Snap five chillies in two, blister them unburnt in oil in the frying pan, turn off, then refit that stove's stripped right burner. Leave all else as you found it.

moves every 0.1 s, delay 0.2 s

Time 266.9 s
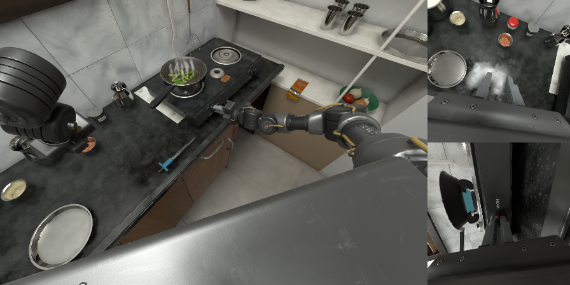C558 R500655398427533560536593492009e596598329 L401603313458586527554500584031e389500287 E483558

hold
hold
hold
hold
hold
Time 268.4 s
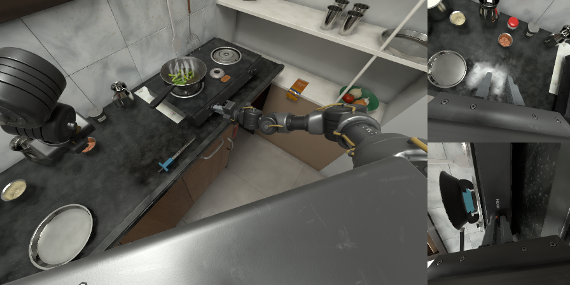C558 R500655398427533560536593492009e596598329 L401603313458586527554500584031e389500287 E483558

hold
hold
hold
hold
hold
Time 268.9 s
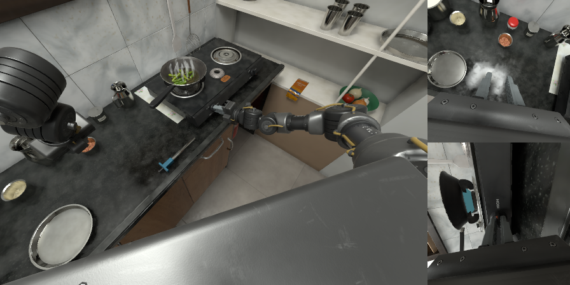C558 R500655398427533560536593492009e596598329 L401603313458586527554500584031e389500287 E483558

hold
hold
hold
hold
hold
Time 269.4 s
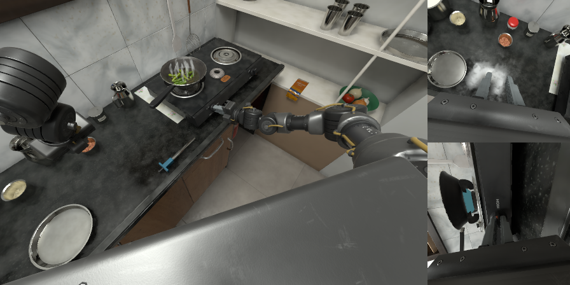C558 R500655398427533560536593492009e596598329 L401603313458586527554500584031e389500287 E483558

hold
hold
hold
hold
hold
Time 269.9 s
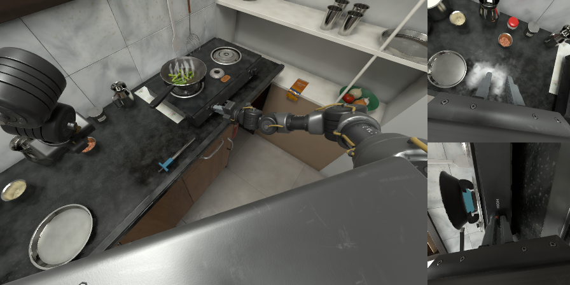C558 R500655398427533560536593492009e596598329 L401603313458586527554500584031e389500287 E483558

hold
hold
hold
hold
hold
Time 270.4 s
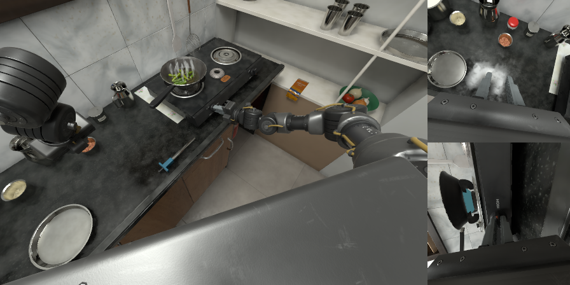C558 R500655398427533560536593492009e596598329 L401603313458586527554500584031e389500287 E483558

hold
hold
hold
hold
hold
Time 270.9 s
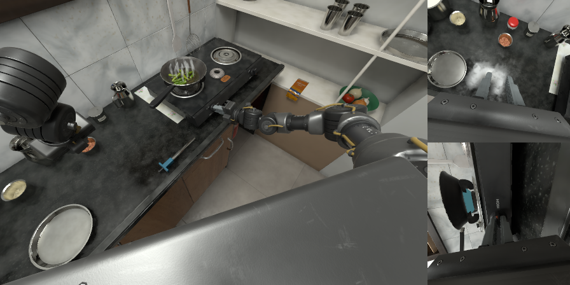C558 R500655398427533560536593492009e596598329 L401603313458586527554500584031e389500287 E483558

hold
hold
hold
hold
hold
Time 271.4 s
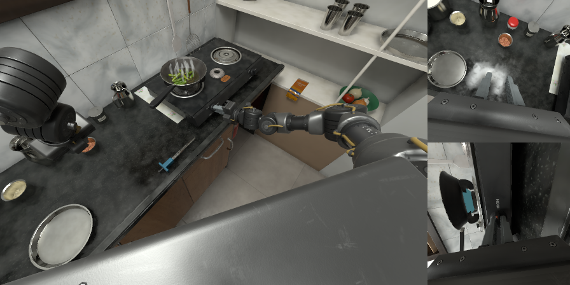C558 R500655398427533560536593492009e596598329 L401603313458586527554500584031e389500287 E483558

hold
hold
hold
hold
hold
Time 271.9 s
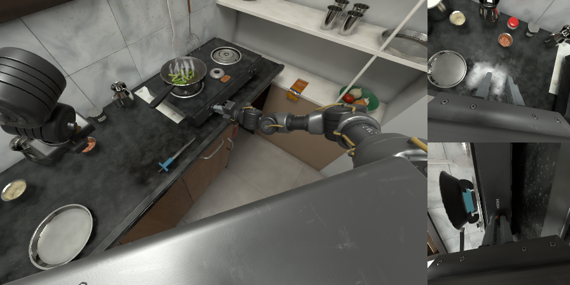C558 R500655398427533560536593492009e596598329 L401603313458586527554500584031e389500287 E483558

hold
hold
hold
hold
hold
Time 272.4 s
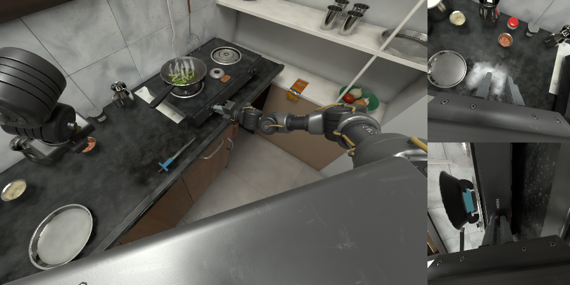C558 R500655398427533560536593492009e596598329 L401603313458586527554500584031e389500287 E483558

hold
hold
hold
hold
hold
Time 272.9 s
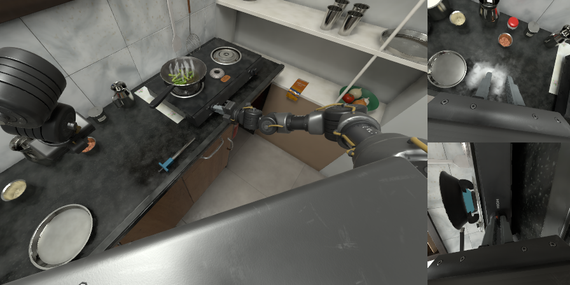C558 R500655398427533560536593492009e596598329 L401603313458586527554500584031e389500287 E483558

hold
hold
hold
hold
hold
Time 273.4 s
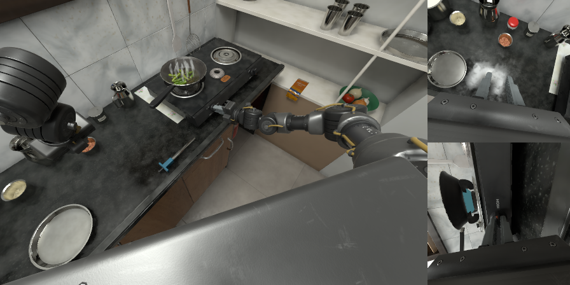C558 R500655398427533560536593492009e596598329 L401603313458586527554500584031e389500287 E483558

hold
hold
hold
hold
hold
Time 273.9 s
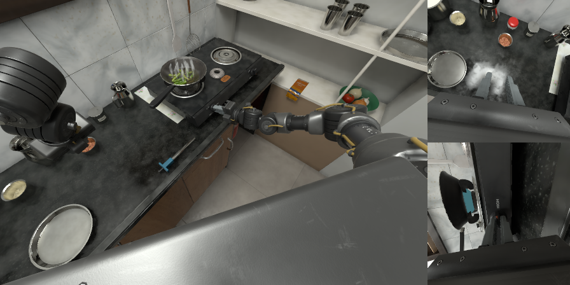C558 R500655398427533560536593492009e596598329 L401603313458586527554500584031e389500287 E483558

hold
hold
hold
hold
hold
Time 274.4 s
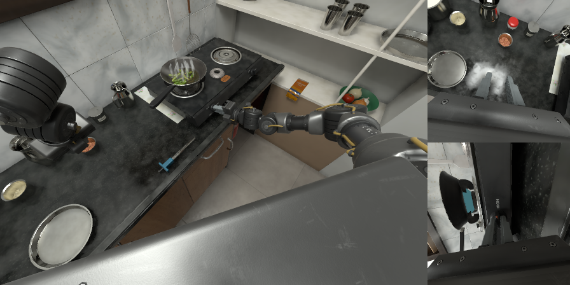C558 R500655398427533560536593492009e596598329 L401603313458586527554500584031e389500287 E483558

hold
hold
hold
hold
hold
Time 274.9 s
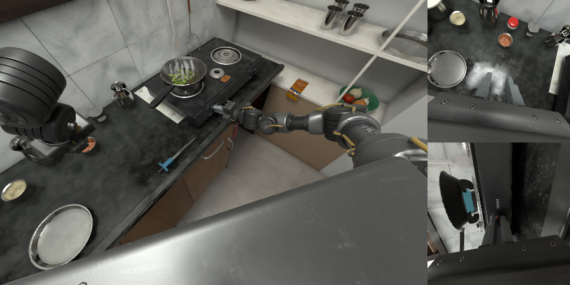C558 R500655398427533560536593492009e596598329 L401603313458586527554500584031e389500287 E483558

hold
hold
hold
hold
hold
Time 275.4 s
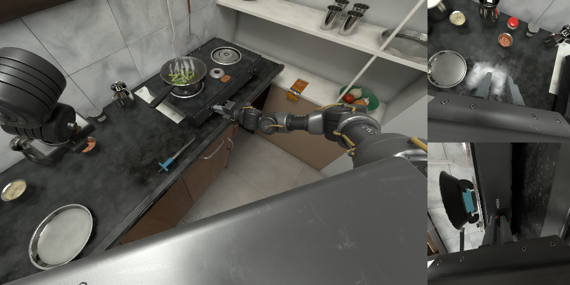C558 R500655398427533560536593492009e596598329 L401603313458586527554500584031e389500287 E483558

hold
hold
hold
hold
hold
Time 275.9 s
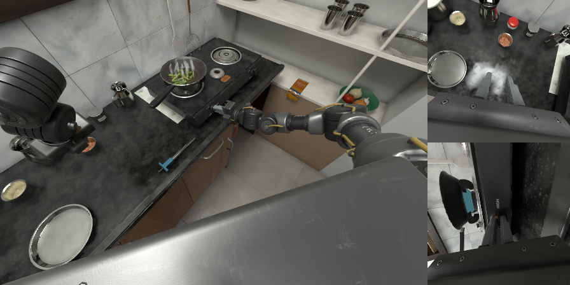C558 R500655398427533560536593492009e596598329 L401603313458586527554500584031e389500287 E483558

hold
hold
hold
hold
hold
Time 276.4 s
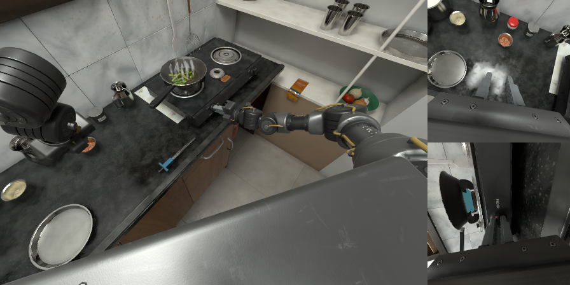C558 R500655398427533560536593492009e596598329 L401603313458586527554500584031e389500287 E483558

hold
hold
hold
hold
hold
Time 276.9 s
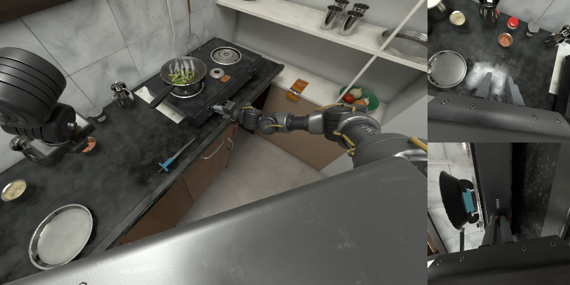C558 R500655398427533560536593492009e596598329 L401603313458586527554500584031e389500287 E483558

hold
hold
hold
hold
hold
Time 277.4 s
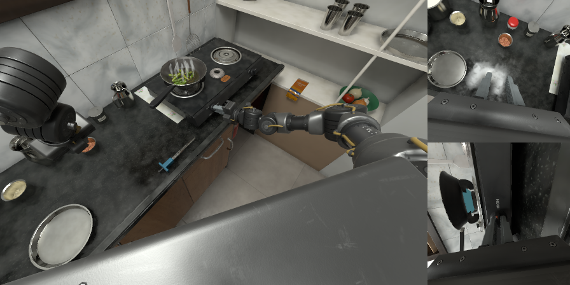C558 R500655398427533560536593492009e596598329 L401603313458586527554500584031e389500287 E483558

hold
hold
hold
hold
hold
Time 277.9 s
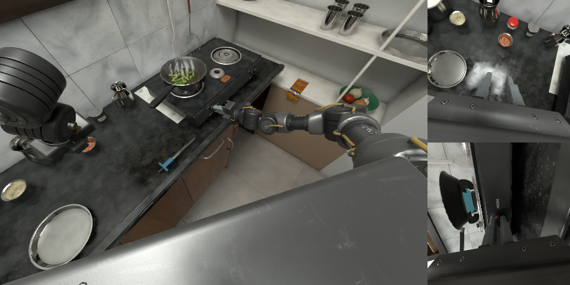C558 R500655398427533560536593492009e596598329 L401603313458586527554500584031e389500287 E483558

hold
hold
hold
hold
hold
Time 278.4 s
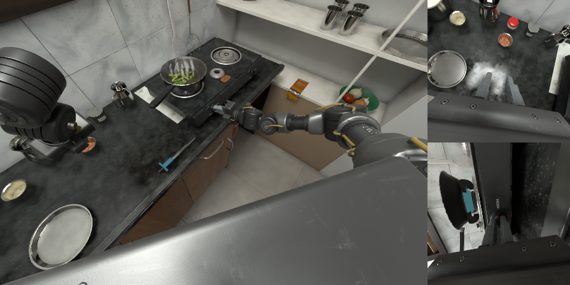C558 R500655398427533560536593492009e596598329 L401603313458586527554500584031e389500287 E483558

hold
hold
hold
hold
hold
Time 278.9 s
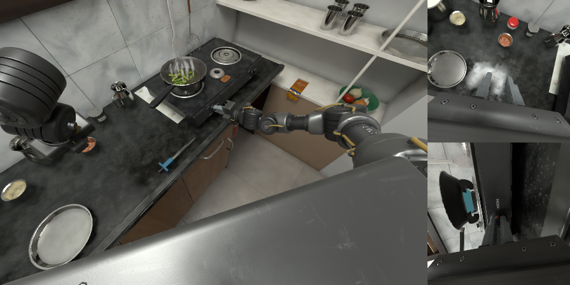C558 R500655398427533560536593492009e596598329 L401603313458586527554500584031e389500287 E483558

hold
hold
hold
hold
hold
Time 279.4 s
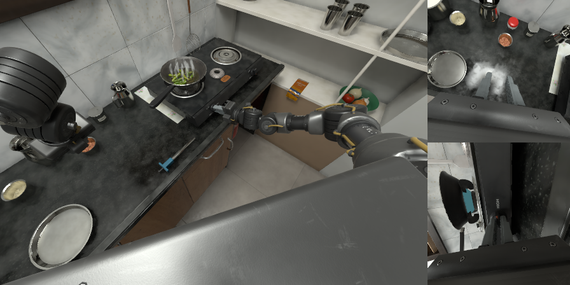C558 R500655398427533560536593492009e596598329 L401603313458586527554500584031e389500287 E483558

hold
hold
hold
hold
hold
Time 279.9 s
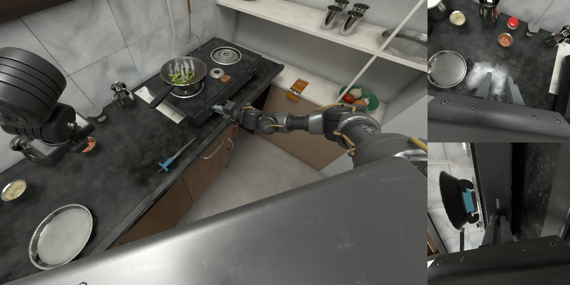C558 R500655398427533560536593492009e596598329 L401603313458586527554500584031e389500287 E483558

hold
hold
hold
hold
hold
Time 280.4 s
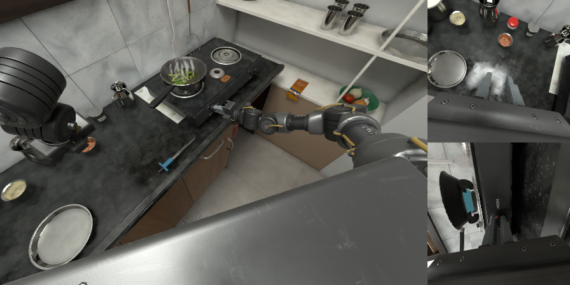C558 R500655398427533560536593492009e596598329 L401603313458586527554500584031e389500287 E483558

hold
R499499498499500501500
R499499498491504507500
R499499498482508515500
R499499498474512521500
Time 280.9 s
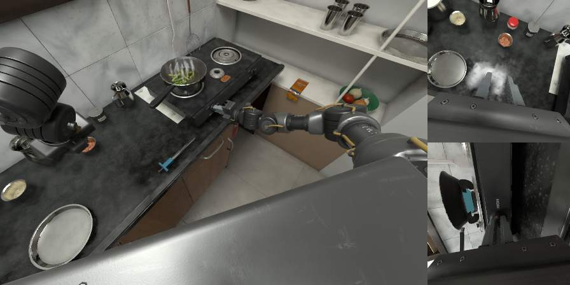C558 R500655398427533560535593490009e596598329 L401603313458586527554500584031e389500287 E483558

R499499498469514525500
R499499498466515528500e501508493
R499499498466515528500
R499499498466515528500
R499499498466515528500
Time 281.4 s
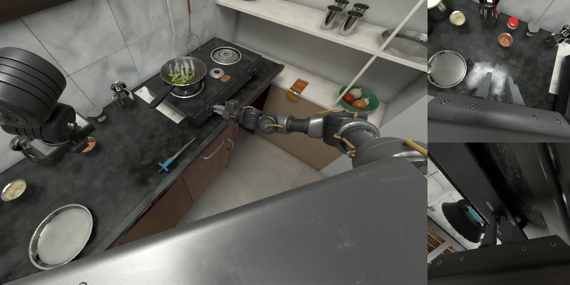C558 R500655399427534560491581443009e597602326 L401603313458586527554500584031e389500287 E483558

R499499498466515528500
R499500498468514526500
R499500498474512522500
R499500498481509516523
R499500498489505509500
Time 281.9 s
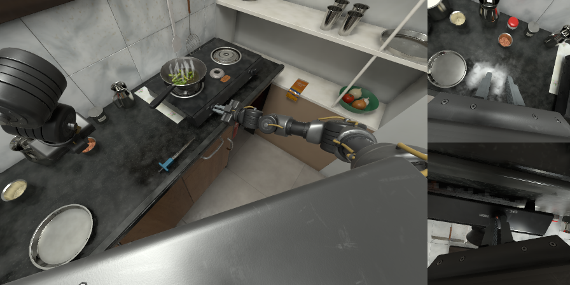C558 R500655399427534559446525419009e597608321 L401603313458586527554500584031e389500287 E483558

hold
hold
R500499500
hold
hold
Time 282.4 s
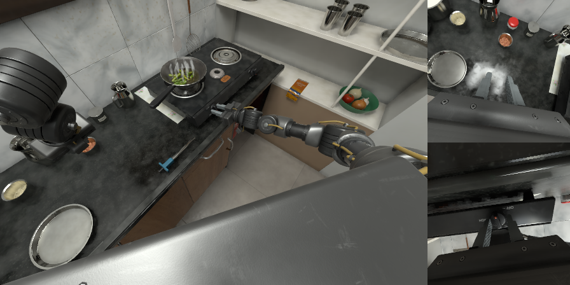C558 R499655398427533559439508421032e597609320 L401603313458586527554500584031e389500287 E483558

hold
hold
hold
R500500501
hold
